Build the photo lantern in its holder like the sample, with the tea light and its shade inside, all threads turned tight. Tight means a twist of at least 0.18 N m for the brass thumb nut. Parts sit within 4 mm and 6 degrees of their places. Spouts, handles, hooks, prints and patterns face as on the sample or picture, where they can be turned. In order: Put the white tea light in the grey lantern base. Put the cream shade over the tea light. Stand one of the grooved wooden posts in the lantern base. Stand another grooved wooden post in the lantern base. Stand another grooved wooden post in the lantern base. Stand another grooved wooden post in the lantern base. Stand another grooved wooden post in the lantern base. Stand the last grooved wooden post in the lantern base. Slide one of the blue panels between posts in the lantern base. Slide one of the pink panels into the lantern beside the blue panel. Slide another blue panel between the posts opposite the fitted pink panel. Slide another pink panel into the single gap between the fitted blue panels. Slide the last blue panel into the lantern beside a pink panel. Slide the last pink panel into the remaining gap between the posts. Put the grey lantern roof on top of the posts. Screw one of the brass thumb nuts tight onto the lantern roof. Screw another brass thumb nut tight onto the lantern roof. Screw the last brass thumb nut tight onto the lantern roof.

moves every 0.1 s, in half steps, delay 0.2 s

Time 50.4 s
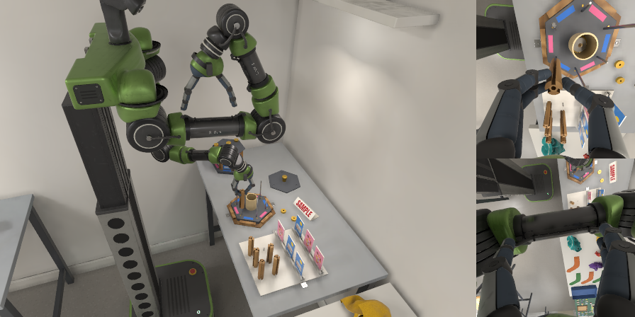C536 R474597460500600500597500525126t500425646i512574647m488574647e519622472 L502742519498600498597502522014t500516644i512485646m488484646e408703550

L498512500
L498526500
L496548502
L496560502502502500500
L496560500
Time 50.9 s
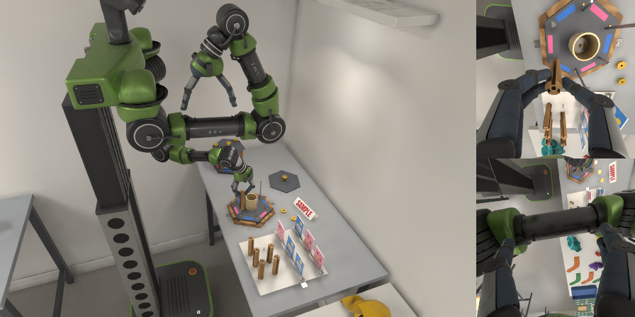C536 R474597460500600500597500525126t500425646i512574647m488574647e519622472 L502746519498600498597502522014t500516644i512485646m488484646e408703550

L498548500
L498530500
L498516500
Lt500482492m500518492
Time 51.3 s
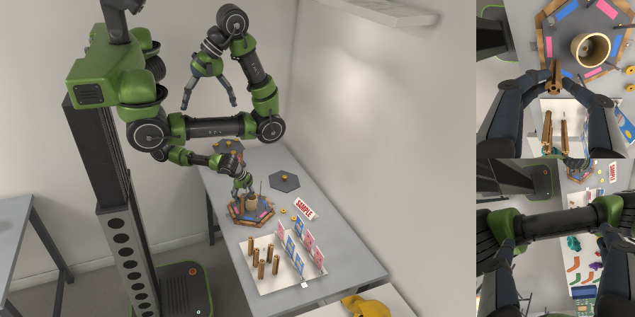C536 R474597460500600500597500525126t500425646i512574647m488574647e519622472 L502755519498600499598502521014t500516644i512485646m488484646e407703551

hold
L498500500
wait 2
Lt500491497i500507498m500509497
Lt500500501i500501500m500501500
L498498500t500502500i500499500m500499500
Lt500502500i500497500m500497500
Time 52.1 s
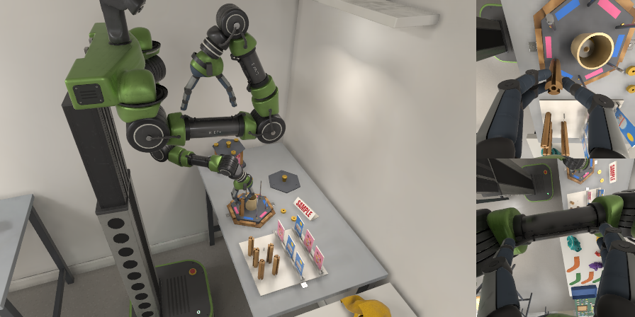C536 R474597460500600500597500525126t500425646i512574647m488574647e519622472 L502756519498600499598502521017t500518645i512484646m488483646e407703551

Lt500503499i500496500m500496500
hold
hold
Lt500502501i500497500m500498500
Lt500502501m500498500
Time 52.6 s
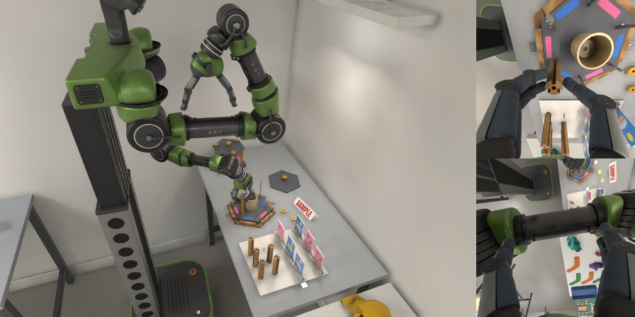C536 R474597460500600500597500525126t500425646i512574647m488574647e519622472 L502756519498600499598502521024t500521644i512480646m488479646e407703551

Lt500502501i500497500m500498500
hold
Lt500502500
L498496500
L498488500
L498474498
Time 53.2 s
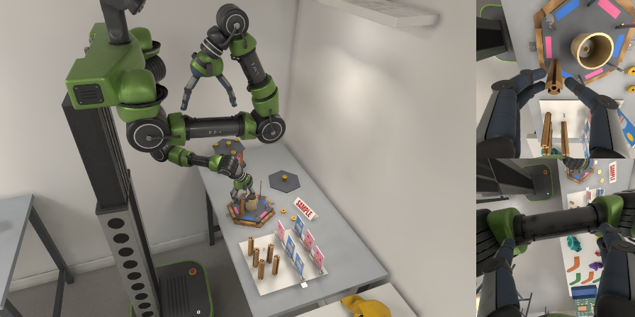C536 R474597460500600500597500525126t500425646i512574647m488574647e519622472 L502756519498600499598502521029t500523645i512477646m488477646e407703551

L500456496
L506446481500506500500t500502500i500498500m500498500
L517444460500512498500
L530456429500522498500m500498500
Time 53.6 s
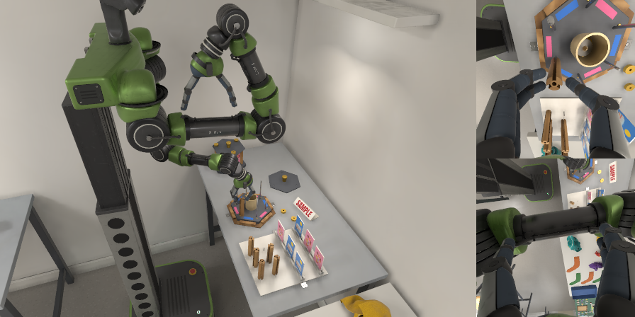C536 R474597460500600500597500525126t500425646i512574647m488574647e519622472 L502751518498600499598502521030t500524645i512477646m488477646e408703550

L544476402500528498500
L556494381500534500500
L559504370500538500500
L561506366500540498500
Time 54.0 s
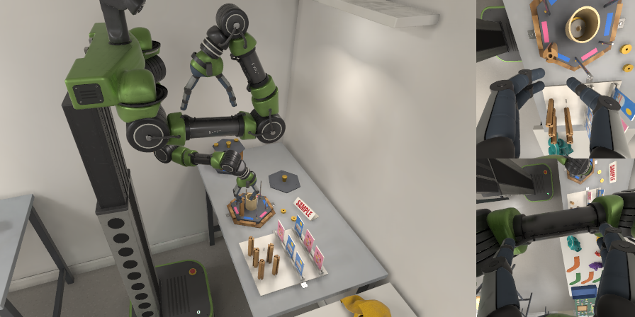C536 R474597460500600500597500525126t500425646i512574647m488574647e519622473 L508745506499600499600501509034t500526645i512475646m488475646e417701544

L561506366500540498500
L559506368500538498500
L559506368498538498500
L557508373498538498500
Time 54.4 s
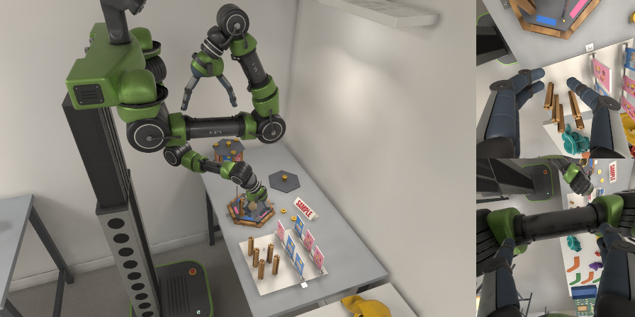C536 R474597460500600500597500525126t500425646i512574647m488574647e519622473 L519746483499600501599501485034t500526645i512475646m488475646e432696532

L556512379498536498500
L547518399498530498500
L534524427498522498500
L518522456498514498500
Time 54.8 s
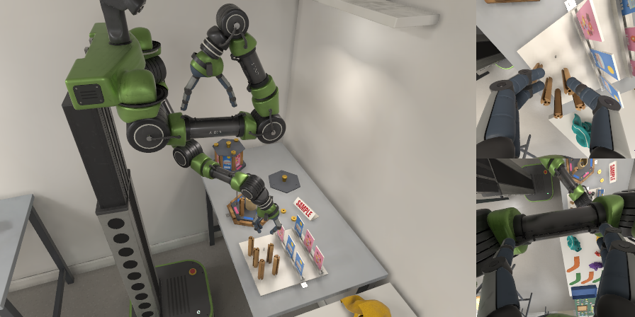C536 R474597459500600500597500525126t500425646i512574647m488574647e519622473 L529748461499600501593501464034t500526645i512475646m488475646e446685518

L506516481
L500508496
hold
L498500502
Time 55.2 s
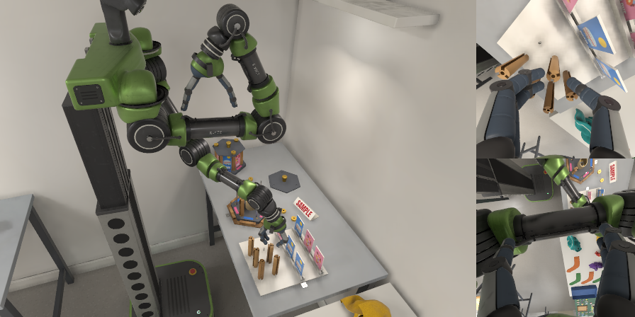C536 R475597459500600500597500525126t500425646i512574647m488574647e519622473 L533752453500600500590501457034t500526645i512475646m488475646e450680514

hold
hold
hold
hold
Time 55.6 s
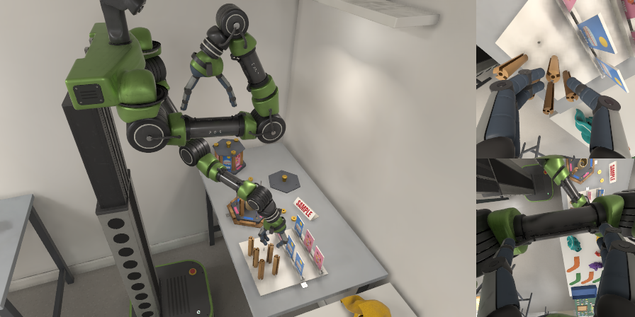C536 R474597460500600500597500525126t500425646i512574647m488574647e519622473 L533752453500600500590500457034t500526645i512475646m488475646e450680514

hold
L496498502
hold
hold
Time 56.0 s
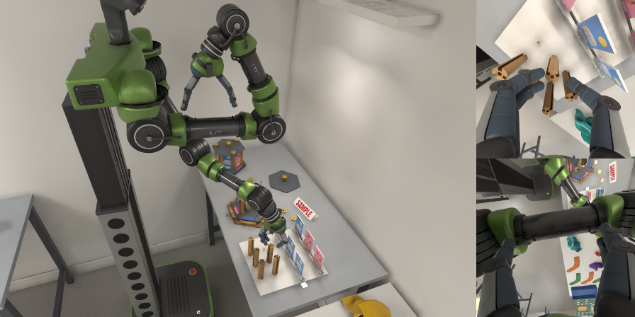C536 R474597459500600500597500525126t500425646i512574647m488574647e519622473 L533752453500600500590500457034t500526645i512475646m488475646e450680514

hold
L496510502
L494520503500502498500
L494534503
L494538503t500497500i500503500m500504500
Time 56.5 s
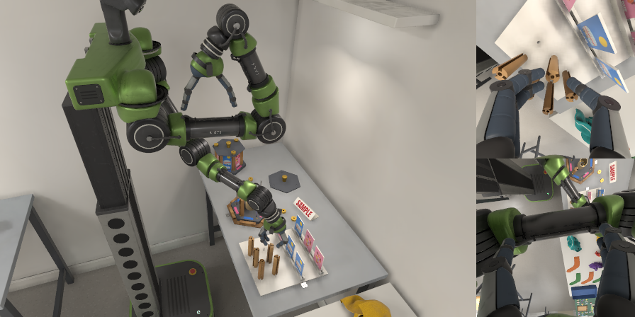C536 R474597459500600500597500525126t500425646i512574647m488574647e519622473 L533753453500600500590500457034t500526645i512475646m488475646e450680514

L496530502t500489500i500511500m500512500
L496518502
Lt500498500i500501500m500501500
Lt500495498i500504499m500504498
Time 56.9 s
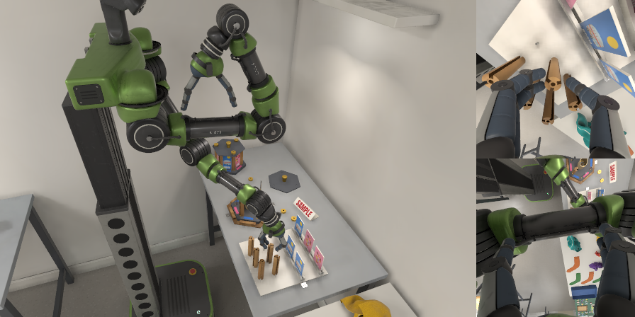C536 R474597460500600500597500525126t500425646i512574647m488574647e519622473 L532759454500600500590500456022t500520645i512481646m488481647e451679513

Lt500487494i500510496m500510495
Lt500480490i500516493m500517493
Lt500482492i500515494
Lt500482492i500515494
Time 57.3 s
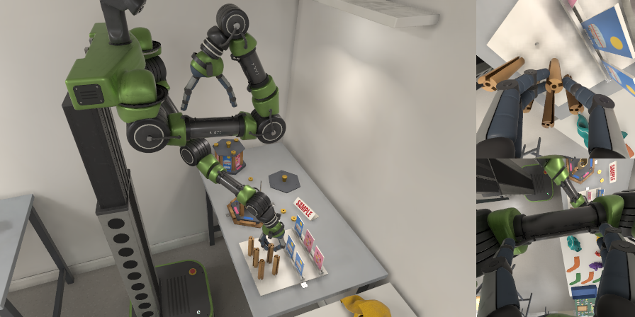C536 R474597459500600500597500525126t500425646i512574647m488574647e519622473 L532760454500600500590500456016t500516644i512484646m488484646e451679513

L498496500
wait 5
L498496502
hold
hold
hold
